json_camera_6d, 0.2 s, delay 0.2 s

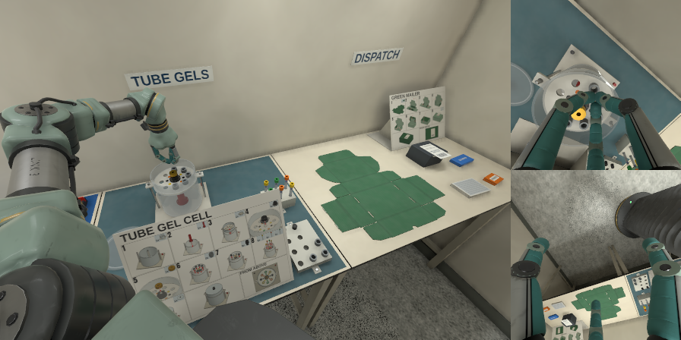R 541 217 59, 0 76 65, -84 -35 41, 142, tips 0 -82 147, 71 41 147, -71 41 147. L -322 -41 804, -5 65 76, 6 -75 65, 2, tips 0 7 148, 7 -4 148, -11 -6 147. Base. Head 33 40. Camera 1550, 0 -76 -65
{"right": {"position": [0.541, 0.217, 0.059], "rotation": [-0.542, 0.543, -0.642, -0.841, -0.350, 0.413], "gripper": 0.142, "thumb": [0.000, -0.082, 0.147], "index": [0.071, 0.041, 0.147], "middle": [-0.071, 0.041, 0.147]}, "left": {"position": [-0.322, -0.041, 0.804], "rotation": [-0.997, -0.080, -0.002, 0.060, -0.754, 0.654], "gripper": 0.002, "thumb": [0.000, 0.007, 0.148], "index": [0.007, -0.004, 0.148], "middle": [-0.011, -0.006, 0.147]}, "base": [0.000, 0.000, 0.000], "head": [0.572, 0.700]}

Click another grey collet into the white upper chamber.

{"right": {"position": [0.541, 0.217, 0.059], "rotation": [-0.542, 0.542, -0.642, -0.841, -0.350, 0.413], "gripper": 0.142, "thumb": [0.000, -0.082, 0.147], "index": [0.071, 0.041, 0.147], "middle": [-0.071, 0.041, 0.147]}, "left": {"position": [-0.321, -0.019, 0.822], "rotation": [-0.997, -0.081, -0.001, 0.060, -0.748, 0.661], "gripper": 0.000, "thumb": [0.000, 0.005, 0.147], "index": [0.003, -0.002, 0.147], "middle": [-0.005, -0.003, 0.147]}, "base": [0.000, 0.000, 0.000], "head": [0.571, 0.700]}
